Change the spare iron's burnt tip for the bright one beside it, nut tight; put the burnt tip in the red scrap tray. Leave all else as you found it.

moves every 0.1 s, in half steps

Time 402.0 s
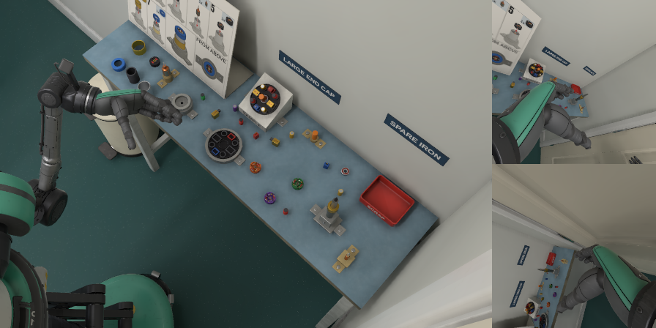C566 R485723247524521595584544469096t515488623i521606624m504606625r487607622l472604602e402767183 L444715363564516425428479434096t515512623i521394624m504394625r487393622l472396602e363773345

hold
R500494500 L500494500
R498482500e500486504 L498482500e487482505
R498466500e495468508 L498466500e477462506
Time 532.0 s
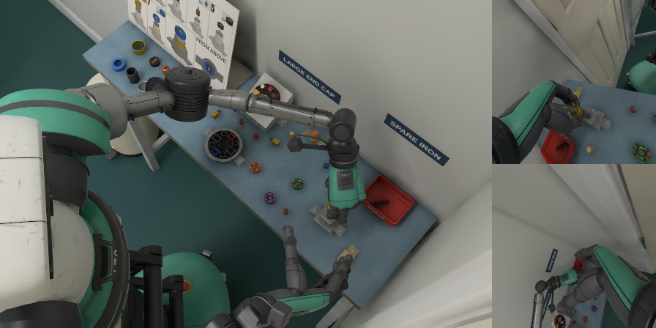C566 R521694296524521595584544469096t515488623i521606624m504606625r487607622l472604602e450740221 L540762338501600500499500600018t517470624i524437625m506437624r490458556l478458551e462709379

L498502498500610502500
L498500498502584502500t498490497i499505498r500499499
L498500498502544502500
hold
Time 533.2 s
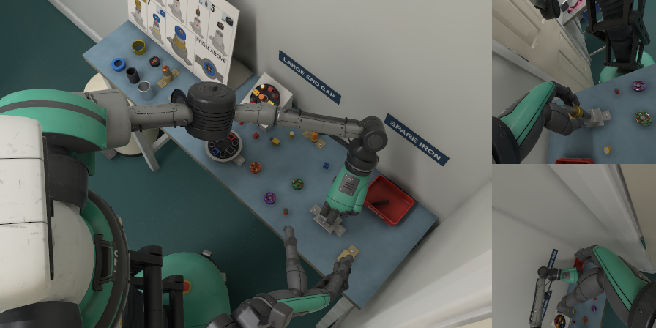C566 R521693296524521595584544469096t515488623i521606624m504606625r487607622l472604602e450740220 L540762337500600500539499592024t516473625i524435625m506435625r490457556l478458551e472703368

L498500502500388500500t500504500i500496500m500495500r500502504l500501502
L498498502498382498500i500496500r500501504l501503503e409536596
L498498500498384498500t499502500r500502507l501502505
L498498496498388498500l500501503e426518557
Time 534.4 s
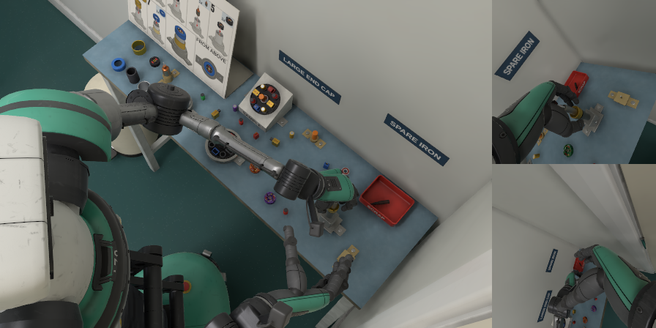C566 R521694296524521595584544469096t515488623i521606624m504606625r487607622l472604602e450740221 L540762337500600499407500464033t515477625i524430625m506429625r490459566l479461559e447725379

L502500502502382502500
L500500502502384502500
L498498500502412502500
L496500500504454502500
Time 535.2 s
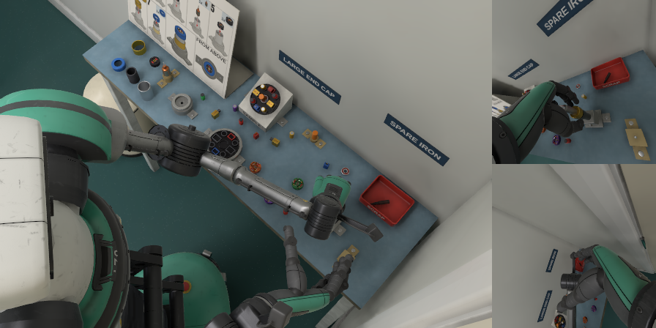C566 R521693296524521595584544469096t515488623i521606624m504606625r487607622l472604602e450740221 L540762337500600500462500408033t515477625i524429625m506429625r490459566l479461559e457727357

L500500500
Lt500495500
Lt500495500i500504500m500505500
Lt500500499m500505500
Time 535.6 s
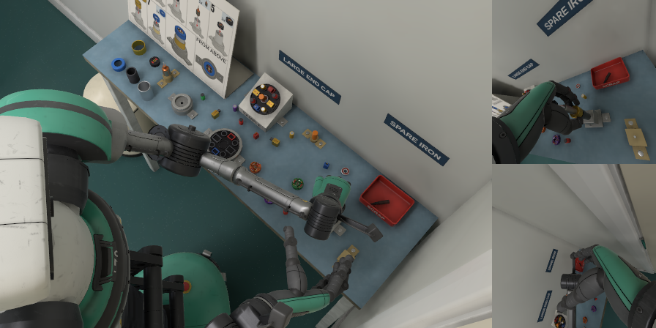C566 R521694296524521595584544469096t515488623i521606624m504606625r487607622l472604602e450740221 L540762337500600500462500408023t515472625i524434625m506434625r490459566l479461559e457727357

Li500504500m500505500
Li500504501m500499500
Li500504500
Li499500500m500502499
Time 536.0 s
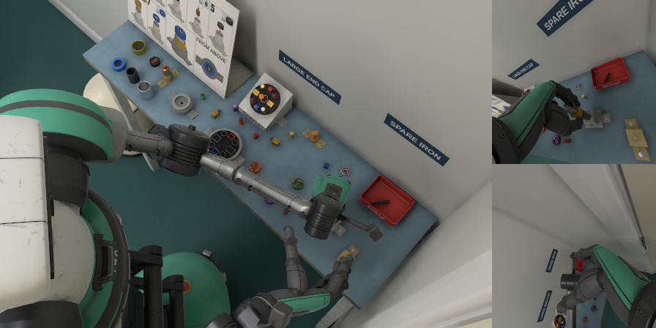C566 R521694296524521595584544469096t515488623i521606624m504606625r487607622l472604602e450740221 L540762337500600500462500408022t515473624i524437626m506436625r490459566l479461559e457727357

Lt500495499i499501499m500505499r500500499
Lt501493499i499502499r500500497l500500497
Lt500495499
L500498500500530500500t500494499i500503499r500500497
L500498498500574500500t500493499i499504499m500504498r500500497l501499498e467500571
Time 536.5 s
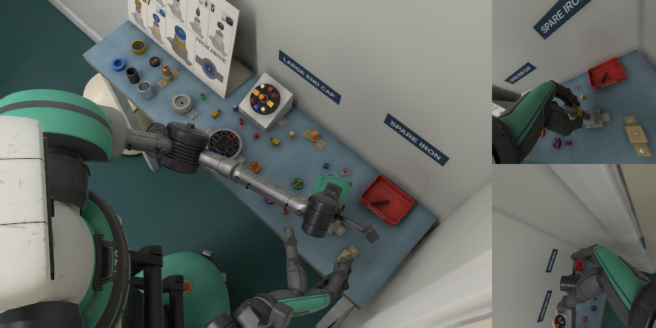C566 R521694296524521595584544469096t515488623i521606624m504606625r487607622l472604602e450740221 L540762337500600500450500414020t515472624i524438625m506437626r490459563l479461557e457728359

L498500500500606500500l501499498
L498500500500616500500m500505498r500500497l501499498
L498500498500618500500t500492498r500500497l500500498
L500500498500620500500t500491498i500505499l500500498
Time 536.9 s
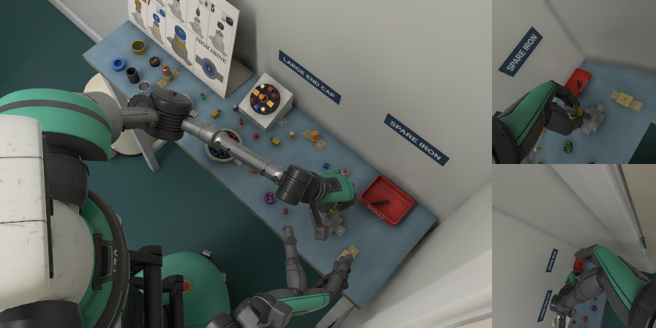C566 R521694296524521595584544469096t515488623i521606624m504606625r487607622l472604602e450740220 L540763337500600501403500477019t516472624i523438625m506437625r490459560l479460554e447725378

L500500498500618500500t500490497m500506498r500499497l500500498
L498500500498614500500l500499498
L498500500498610500500i499505498r500499498e512446543
L500500500498608500500r500499498
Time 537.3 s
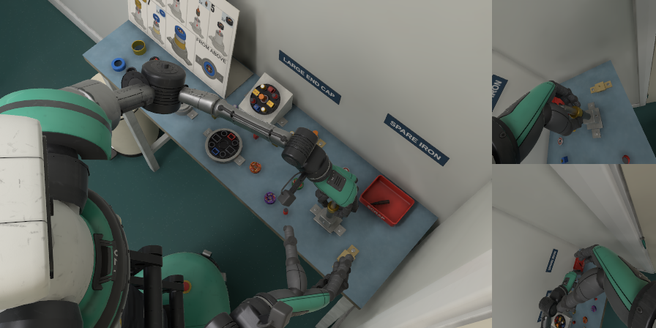C566 R521694296524521595584544469096t515488623i521606624m504606625r487607622l472604602e450740220 L539763337500600501415500553019t515472624i524439625m506437625r490458557l478459552e445716390

L500500502500606502500
L500500500500608502500
L500500500500612502500
L500500500500616502500
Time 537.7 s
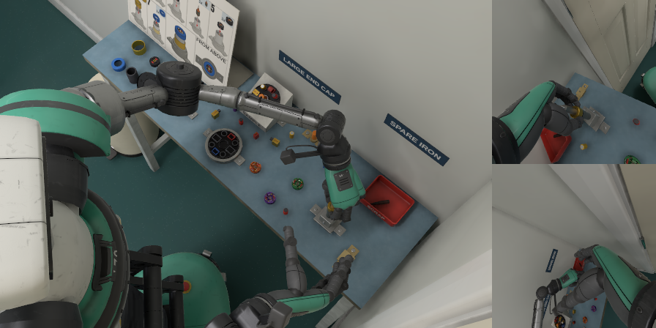C566 R521694296524521595584544469096t515488623i521606624m504606625r487607622l472604602e450740220 L539763337500600501475499597018t516472624i524438625m506438625r490458556l478459551e455711386

L500500502500618500500
L498502500500616500500
L498502500500606502500t498490498r499499500l500499500
L500498500502570502500
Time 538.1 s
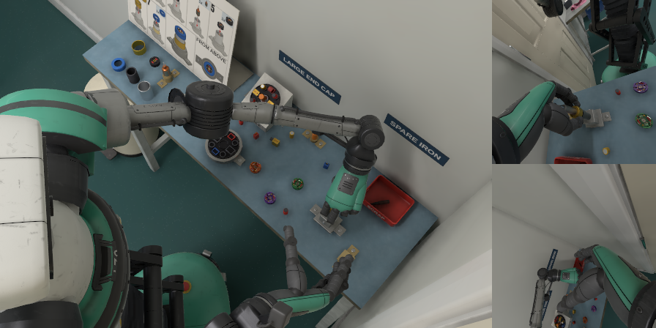C566 R521694296524521595584544469096t515488623i521606624m504606625r487607622l472604602e450740220 L539763337500600499548501588019t516472624i524438625m506438625r490457556l478458551e472703368

L500498500502532500500
hold
hold
L500500500502496500500t498493498i500503499m500503499
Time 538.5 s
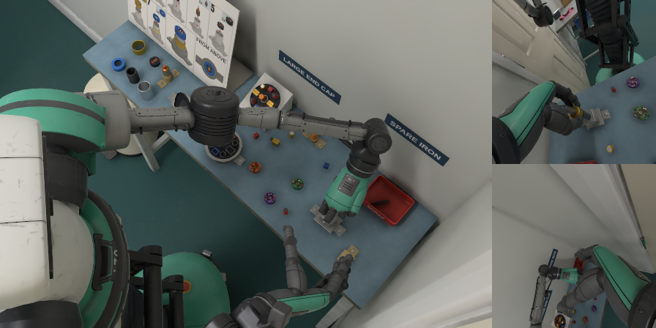C566 R521693296524521595584544469096t515488623i521606624m504606625r487607622l472604602e450740220 L539762337501600500554500584019t516472624i524438625m506438625r489457556l478458551e475700362

L500500500502494500500t500497500i500501500m500501500
L500500500500492500500t500501500i500499500m500500499
L500500500500484500500t500501500m500499500e490506525
L500502500500448500500t500502500i500498500m500498500
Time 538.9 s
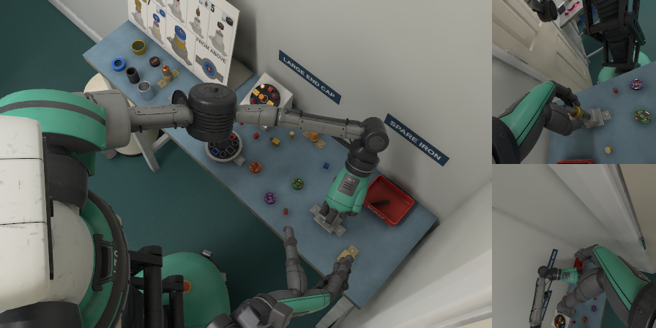C566 R521694296524521595584544469096t515488623i521606624m504606625r487607622l472604602e450740220 L540762337501600500546499589022t516474625i524437625m507436625r489457556l478458551e474701365

L500502502500410500500t500502500i500497500m500498500
L498500502498388500500t500505500i500494500m500494500r500501501l500500501
L498496502498382498500t500504500i500494500m500493500r500502503l501502503e409532594
L498496498498384498500t500502500i500495500r500501503l501503504
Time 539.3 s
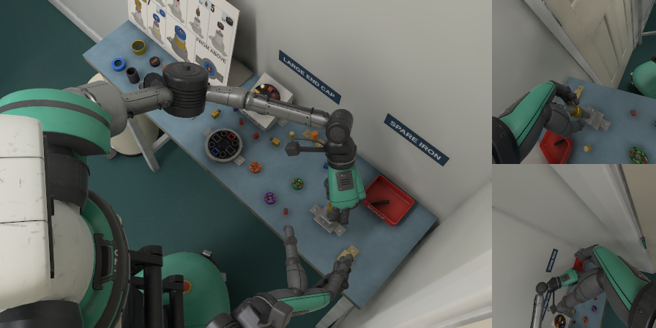C566 R521693296524521595584544469096t515488623i521606624m504606625r487607622l472604602e450740221 L539763338500600501471499596032t516478625i524431625m507430625r490459558l478459553e459709384

L500498496498388498500r500501506l500501504e428516556
L500500496498390498500l500500503e437534526
L502498498498392498500l500500503
L502498498498392498500r500500502
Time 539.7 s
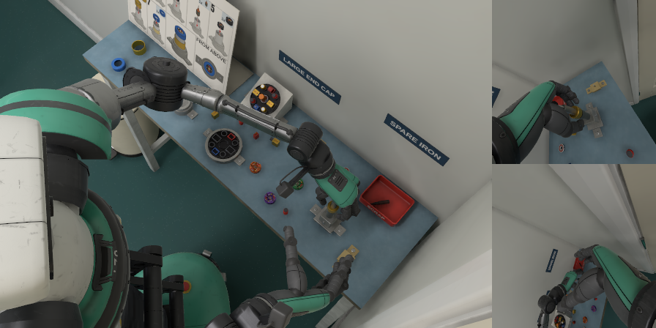C566 R521694296524521595584544469096t515488623i521606624m504606625r487607622l472604602e450740220 L539763337500600500413500550034t516478625i524429625m507429625r490459563l478460557e446714391

L502498500498390498500r500500502
L502498500500388498500l501500501
L502498500500384498500r500500502l501500501
L502498500502382500500l501500501
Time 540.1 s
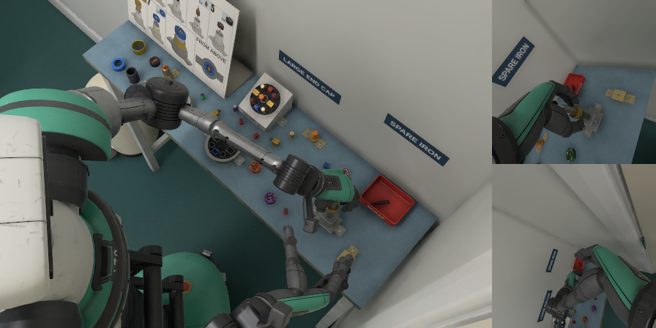C566 R521694296524521595584544469096t515488623i521606624m504606625r487607622l472604602e450740220 L540762337501600499403500474034t516478625i524429625m507429625r490459565l479461559e446722383

L502500502502382500500r500501501
L500500502502382500500
L500500502502382502500
L498498500502412502500
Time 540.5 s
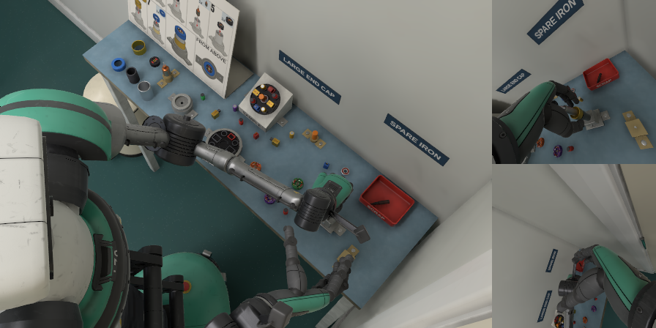C566 R521694296524521595584544469096t515488623i521606624m504606625r487607622l472604602e450740220 L540762337501600499452500412034t516478625i524429625m507429625r490460566l479461559e455727364

L498500498502456502500
L498500500t499500500
hold
hold
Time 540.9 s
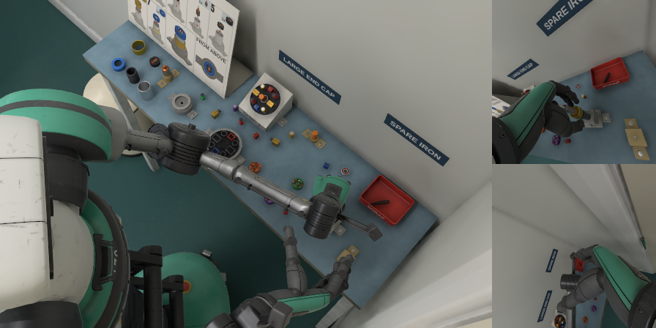C566 R521693296524521595584544469096t515488623i521606624m504606625r487607622l472604602e450740220 L540762337501600500461500408034t515478625i524429625m507429625r490460566l479461559e457727358

hold
Lt500496500i499503500m500504500
Lt500494500i499504500m500505500
Li500504500m500505500
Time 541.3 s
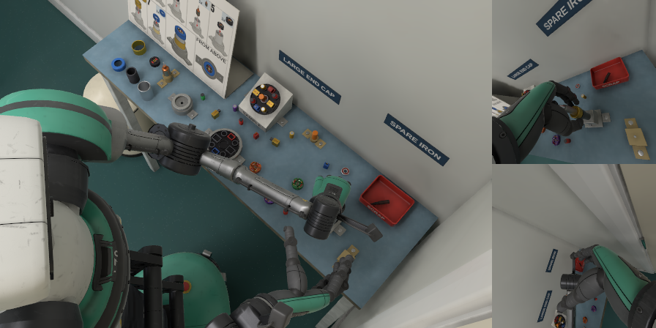C566 R521694296524521595584544469096t515488623i521606624m504606625r487607622l472604602e450740220 L540763337500600500461500408026t515474625i523432625m507432625r490460566l479461559e457727358

Lt500495500i500504500m500505500
Lt500495500i500504500m500505500
Lt500500499i500504500m500505500
Lt500501499i500504500m500500499
Lt500496499i500499500m500502499
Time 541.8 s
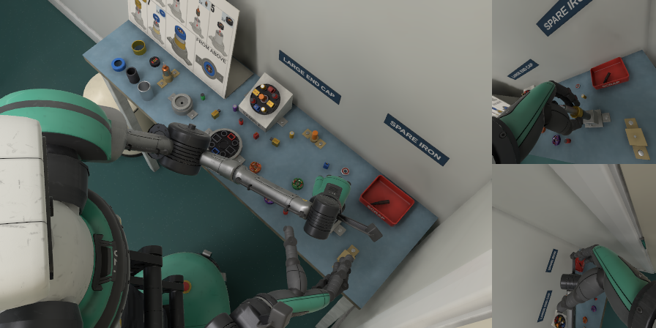C566 R521694296524521595584544469096t515488623i521606624m504606625r487607622l472604602e450740220 L540762337500600500461500408022t515473624i524437625m507436625r490460566l479461559e457727358

Lt501483496i499505498m499507497r500500498l500500499
Lt503472491i498510496m499512495r500500497l500500497
L500500500500502500500t503470489i498513496m499514494
L500500502500512500500r500500497e496498518
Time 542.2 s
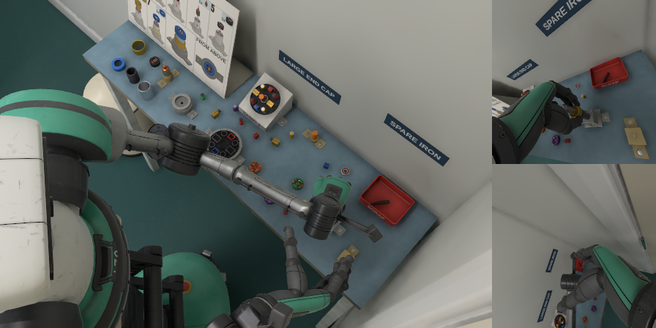C566 R521694296524521595584544469096t515488623i521606624m504606625r487607622l472604602e450740220 L540763337500600500460500408017t516469624i523438625m506436625r490460563l478460556e457727358

L500498502500524500500t502475491i499510497r500500497l501499498
L500498502500530500500t501478492i499509497m500512495l501499498
L500500502500532500500t501474490i498510496m500513494r500500497l501499498
L500500502500532500500t501471489i498511496m500514494l500500498
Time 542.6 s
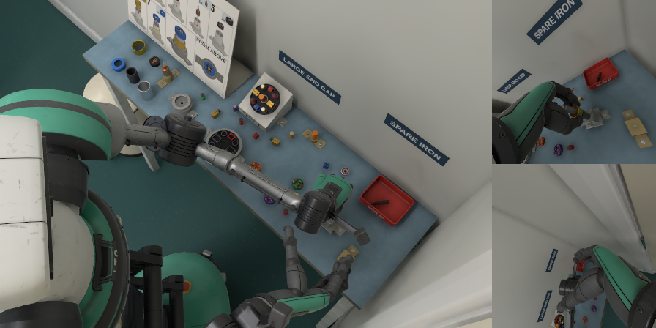C566 R521694296524521595584544469096t515488623i521606624m504606625r487607622l472604602e450740220 L540763337500600500442500419017t516470624i524438625m506437625r490460560l479459554e455727363

L500498500500532500500t502468486i498513495m499516493r500499497l500500498
L500498500500532500500l500500498
L500498502500532500500t501472489i498511496m499514494r500499498l500499498
L500498502500532500500t500477492i498509498m500513495r500499498
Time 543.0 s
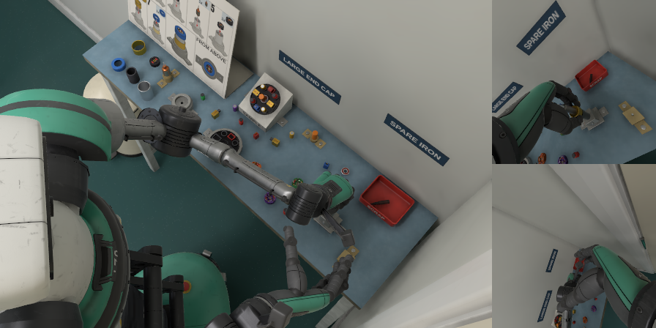C566 R521694296524521595584544469096t515488623i521606624m504606625r487607622l472604602e450740220 L540763337500600500425500434017t516469624i524438624m506437625r490459557l478459552e452727369

L500498502500532500500t500474490i498510497m500514494
L502498502500532498500t500470488i498512496m500516493r500499499
L502500502500530498500t501469487i497513495r500498499
L502500502500530500500e489488531
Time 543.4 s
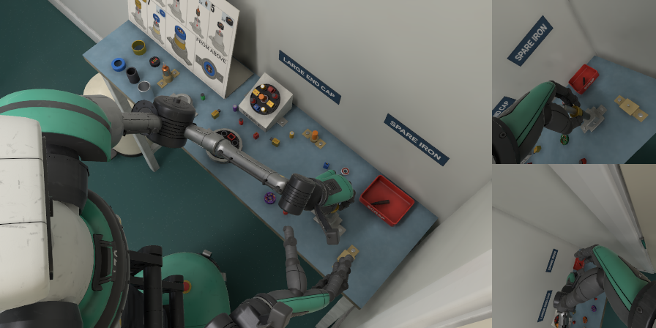C566 R521693296524521595584544469096t515488623i521606624m504606625r487607622l472604602e450740220 L540763337501600500413501451017t516469624i524439625m506437625r490458556l478459551e449726374

L502498502500532500500
L502498502500532500500
L500498502500532500500
L500498502500532500500
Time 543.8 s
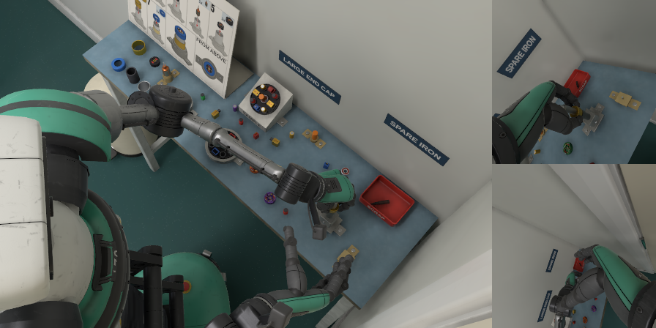C566 R521694296524521595584544469096t515488623i521606624m504606625r487607622l472604602e450740220 L539763337500600500404500472017t516469624i523438625m506437625r490457556l478459551e447724380

L502500502500532500500
L502498500500532500500t500469487
L502498500500532500500
L502500500498532500500
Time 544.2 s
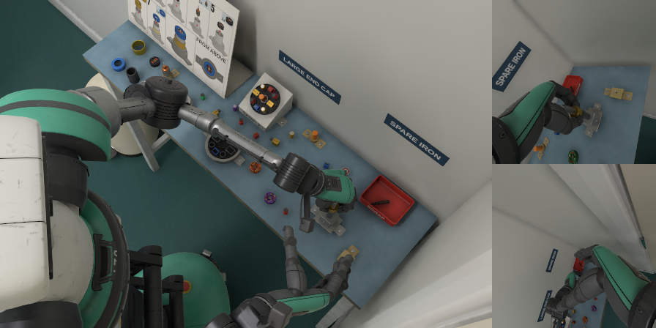C566 R521694296524521595584544469096t515488623i521606624m504606625r487607622l472604602e450740220 L539763337500600501400500494017t516470624i523439625m506437625r490457556l478459551e445722384

L502498502498532500500
L502498502500532500500
L502498502500532500500
L502498500500532500500t499469487
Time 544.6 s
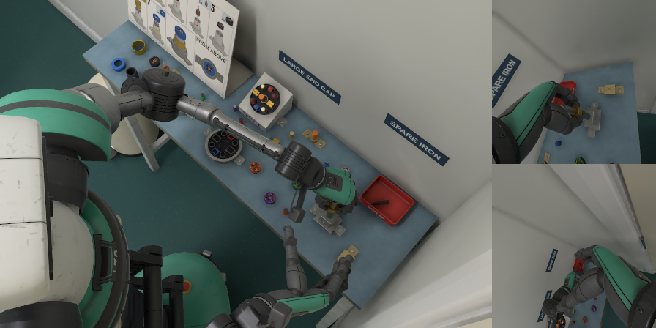C566 R521694296524521595584544469096t515488623i521606624m504606625r487607622l472604602e450740220 L539763337500600500401500517017t516470624i523439625m506437625r490457556l478459551e444719387

L502498500500532500500
L502498500500532500500
L502500500500532500500
L502500500500532500500
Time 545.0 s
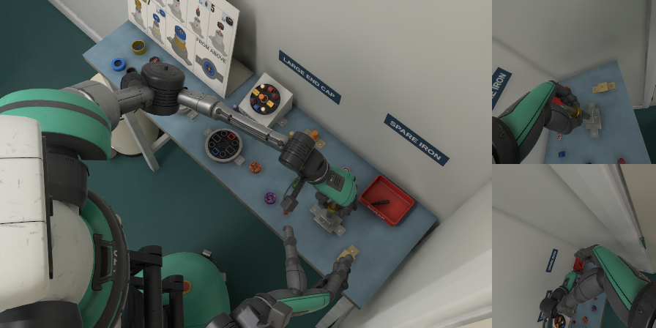C566 R521693296524521595584544469096t515488623i521606624m504606625r487607622l472604602e450740220 L539763337500600500407500538017t516470624i523439625m506437625r490457556l478459551e445717390

L504498500500532500500
L504498500500532500500
L504498500498532500500
L502500500498532500500
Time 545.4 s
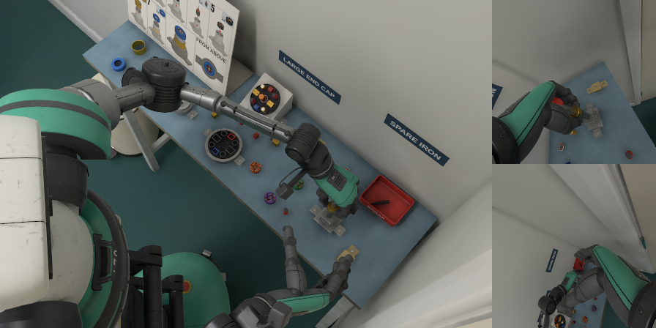C566 R520693296524521595584544469096t515488623i521606624m504606625r487607622l472604602e450740220 L539763337500600500416500555017t516470624i523439625m506437625r490457556l478459551e446715391

L502500500500532500500
L502500500500532500500t498469487i499512496
L502500498500532500500
L502500498500532500500
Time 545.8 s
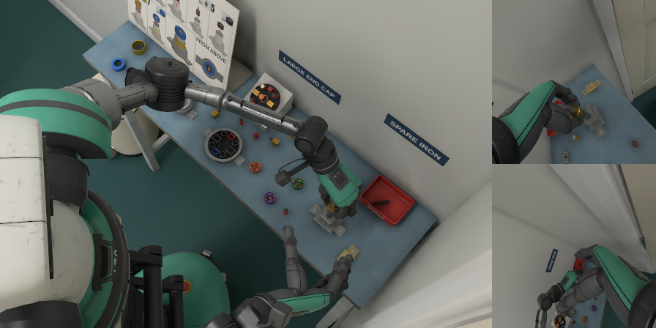C566 R521694296524521595584544469096t515488623i521606624m504606625r487607622l472604602e450740220 L539763337501600500432500574017t516470624i524438625m506438625r490457556l478459551e448714390

L500500498500532500500
L500500496500534500500
L500500496500532500500
L500500496500524500500
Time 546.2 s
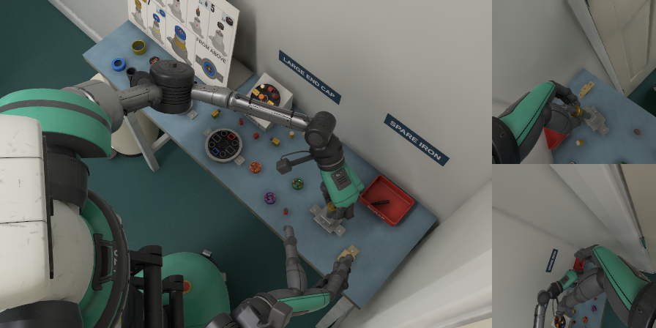C566 R521694296524521595584544469096t515488623i521606624m504606625r487607622l472604602e450740220 L539763337501600500450500586017t516470624i524438625m506438625r490457556l478459551e451713388

L500500496500516502500
L500500500500498500500
hold
Lt497469487i498513495m499513494
